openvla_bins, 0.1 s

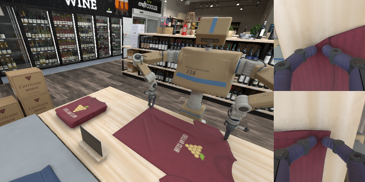R 140 140 1208, 5 84 53, 61 -45 65, 8, tips 0 -13 146, 0 12 146. L 608 316 880, 6 85 53, -62 45 -65, 7, tips 0 12 146, 0 -12 147. Base. Camera 1469, 3 -90 -44

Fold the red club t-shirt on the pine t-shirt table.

127 125 125 128 128 128 88 128 125 127 128 128 128 128 125 125 128 128 128 87 128 130 128 128 128 128 128 128 128
